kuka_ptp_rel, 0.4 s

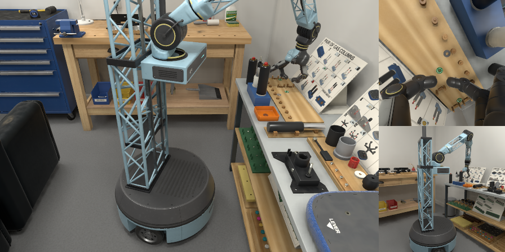R joints -4 51 37 100 -32 46 -105, 615 357 849, -12 3 -99, -94 33 13, 19, tips 0 -22 158, 30 123 158, 0 20 160, -30 125 157. Torso joints 509. Base. Camera 493 -1124 1450, -24 80 -55, 96 29 1

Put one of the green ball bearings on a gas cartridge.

PTP_REL {A1 -2.51, A2 3.72, A3 -2.01, A4 -1.65, A5 -1.87, A6 -2.23, A7 1.25}
GRIP(18.6)
